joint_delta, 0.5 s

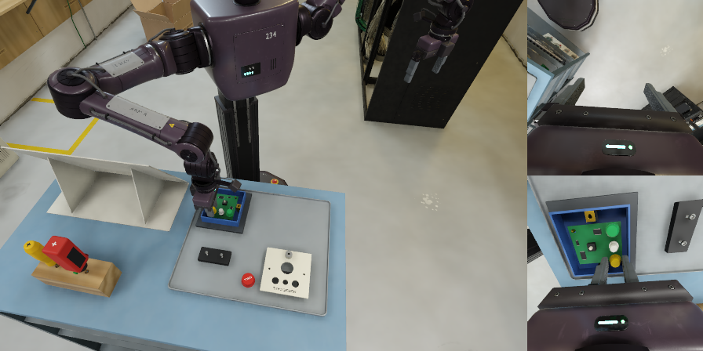R joints 108 67 -122 120 -73 -2 -92, 386 -291 56, 0 0 -100, 81 -59 0, 25. L joints 7 134 -8 108 -75 42 108, 365 464 292, 0 0 -100, 0 100 0, 110. Torso joints 772. Base. Camera 900 -367 822, -57 28 -78, 45 89 -1

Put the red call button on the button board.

R499426542393478561542525 L496500502498501500500500 B500500500
